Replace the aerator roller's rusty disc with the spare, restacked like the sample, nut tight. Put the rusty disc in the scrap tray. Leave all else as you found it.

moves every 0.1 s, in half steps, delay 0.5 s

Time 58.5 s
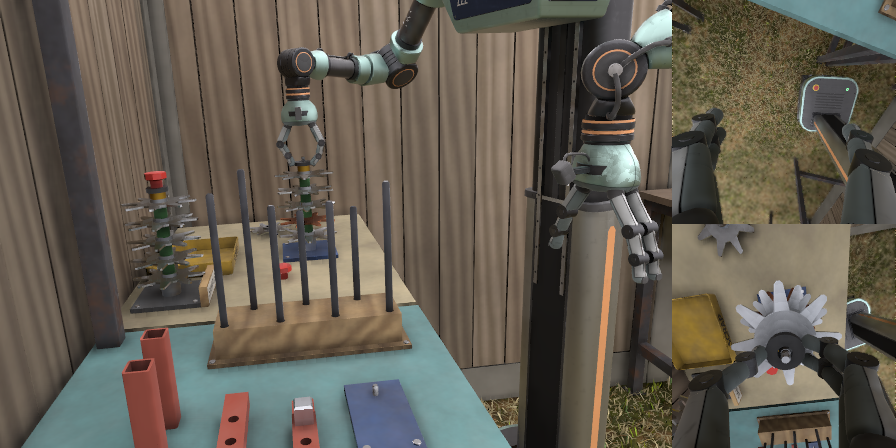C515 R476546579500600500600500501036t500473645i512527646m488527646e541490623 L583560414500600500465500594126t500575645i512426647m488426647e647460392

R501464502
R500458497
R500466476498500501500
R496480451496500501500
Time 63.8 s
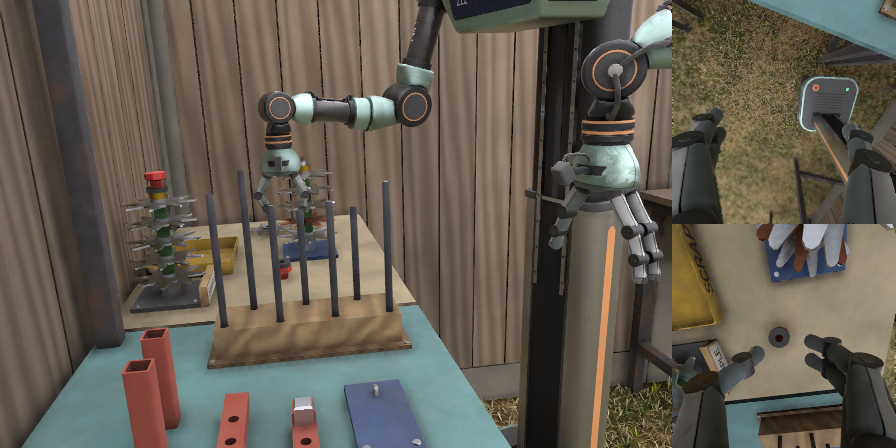C515 R466567541500600498600500500045t500469645i512531646m488531646e541514569 L583560414500600501465500594126t500575645i512426647m488426647e647460392

R508478603503500498500
R500492592504500499500
R495504571
R495512548
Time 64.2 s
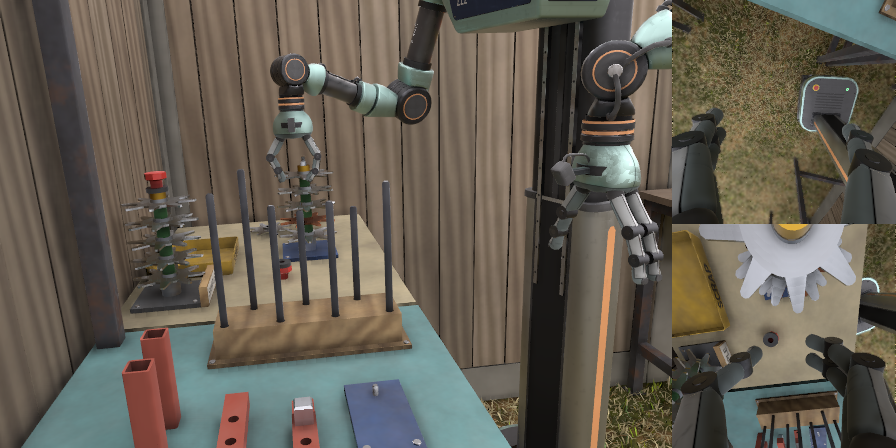C515 R474549552499600497600501500047t500467645i512532646m488532646e543512587 L583560414500600501465499594126t500575645i512426647m488426647e647460392

R499520526
R501524509
R503516500
R502504499
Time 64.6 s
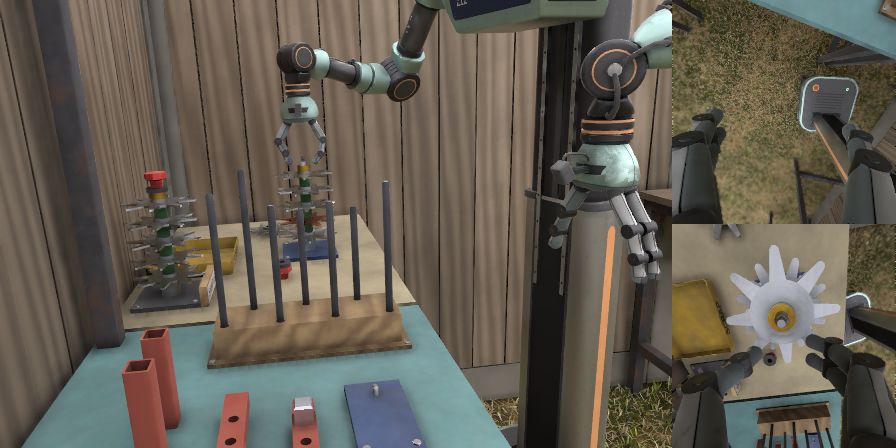C515 R476543572500600500600500501047t500467645i512532646m488532646e542497616 L583560415500600500465500594126t500575645i512426647m488426647e647460392

hold
hold
R501498502500498500500t500503500i500496500m500496500
Rt500511500i500488500m500489500
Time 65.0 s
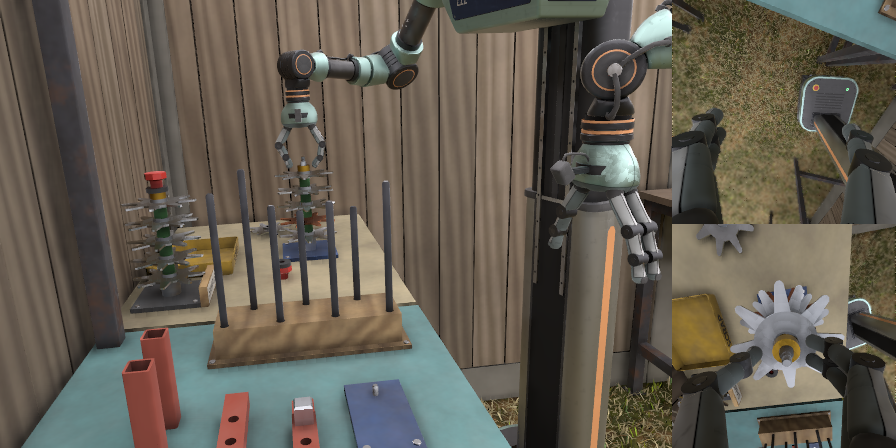C515 R475547579500600500600500500047t500467645i512532646m488532646e542491623 L583560414500600500465500594126t500575645i512426647m488426647e647460392

Rm500489500
Rt500511500i500489500m500489500
R501498502500502500500t500508500m500493500
Rt500501500i500499500m500499500
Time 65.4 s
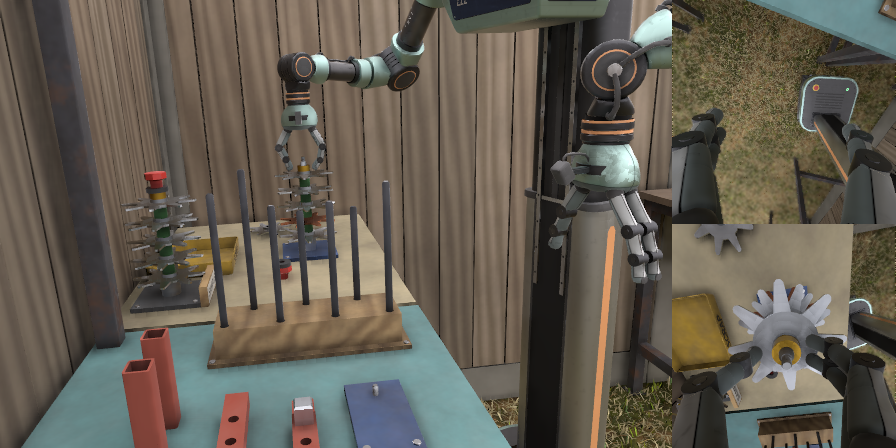C515 R475548579500600500600500500047t500467645i512532646m488532646e542492622 L583560414500600500465500594126t500575645i512426647m488426647e647460392

Rt500504498i500497498m500496498
R500500500t500508496i500494497m500493497
hold
R500496500t500509497i500492498m500491498
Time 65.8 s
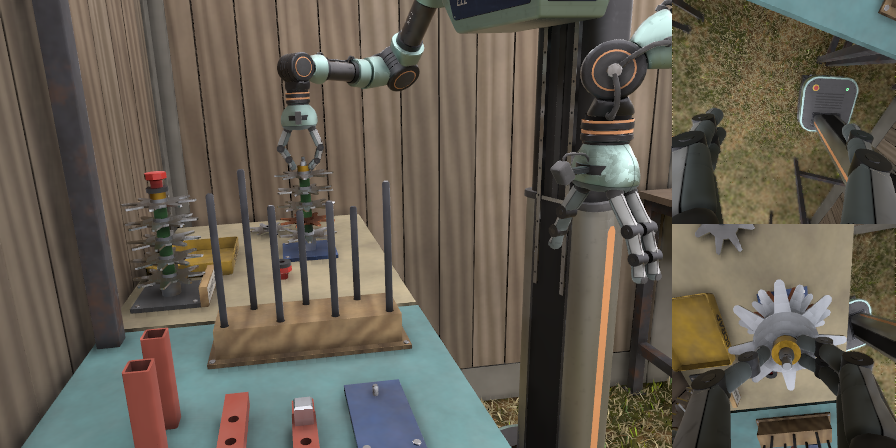C515 R475548579500600500600500501027t500478645i512521646m488522646e542492622 L583560414500600500465500594126t500575645i512426647m488426647e647460392

R501482502
R501464502t500508498
R501446502
R499440496
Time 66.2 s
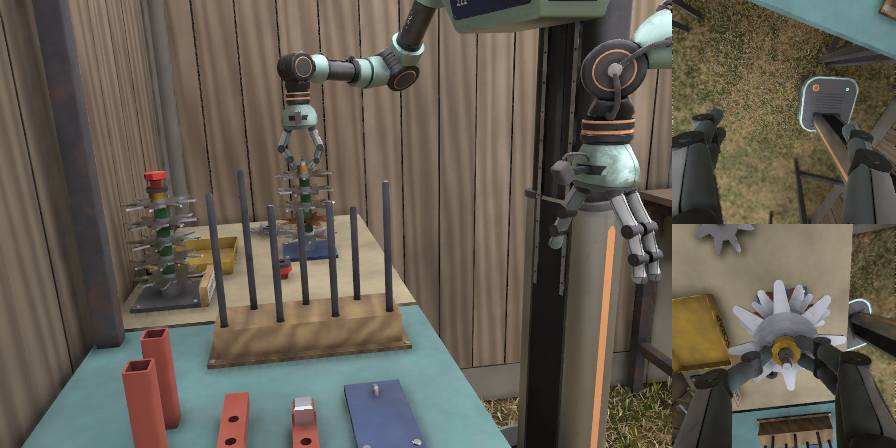C515 R475548579500600500600500500023t500480645i512520646m488521646e542492622 L583560414500600500465500594126t500575645i512426647m488426647e647460392

R494454478500500503500
R487478455498500504500
R479500431496500508500
R475516414496500508500
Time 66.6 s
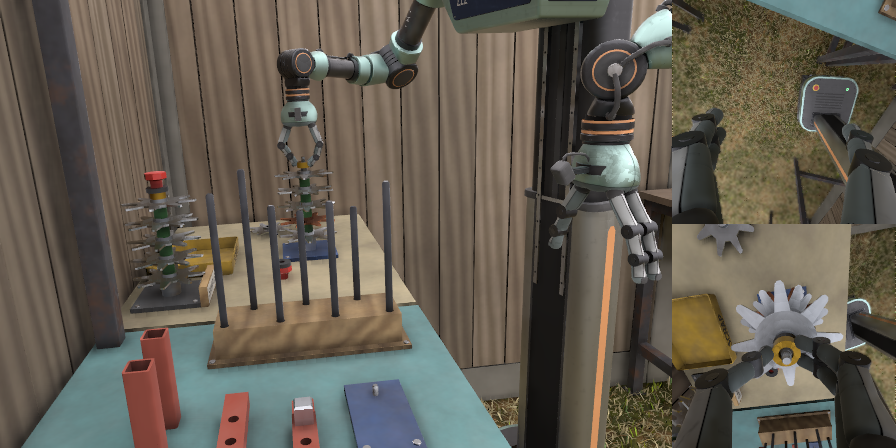C515 R475545579500600500600500500022t500481644i512519646m488521646e541489624 L583560414500600500465500594126t500575645i512426647m488426647e647460392

R477536410498500507500
R479554414
R486570426
R487580435500500500500
